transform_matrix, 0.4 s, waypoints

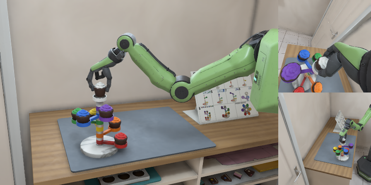R 690 -177 292, 0 0 -100, 100 -6 0, 44, tips 16 15 125, 23 74 126, 6 75 125, -10 42 59. Base. Camera 390 887 671, 12 -93 -34, -99 -14 5
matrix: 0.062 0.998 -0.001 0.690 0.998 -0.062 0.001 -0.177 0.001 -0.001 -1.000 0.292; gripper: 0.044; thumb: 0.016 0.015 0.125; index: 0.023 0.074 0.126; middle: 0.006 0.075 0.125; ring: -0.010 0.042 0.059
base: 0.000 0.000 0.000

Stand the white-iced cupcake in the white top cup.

matrix: 0.068 0.998 0.004 0.690 0.998 -0.068 0.001 -0.177 0.002 0.004 -1.000 0.279; gripper: 0.029; thumb: 0.016 0.021 0.124; index: 0.023 0.071 0.126; middle: 0.006 0.073 0.125; ring: -0.010 0.041 0.059
